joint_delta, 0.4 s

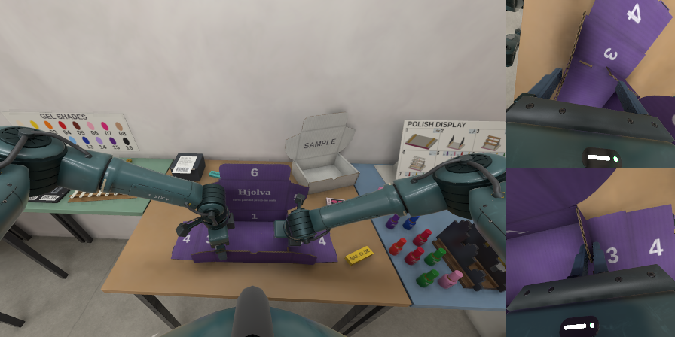R joints 81 25 -125 98 -140 54 -78, 480 -118 843, 45 0 -89, -1 -100 0, 11. L joints 89 23 -123 99 -106 57 6, 436 98 884, 13 2 -99, 97 22 13, 100. Torso joints 495. Base. Head 0 40. Camera 111 0 1433, 77 0 -64, 0 -100 0

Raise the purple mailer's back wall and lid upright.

R562543525606565565518553 L485496501470528491459498 T499 B500500500
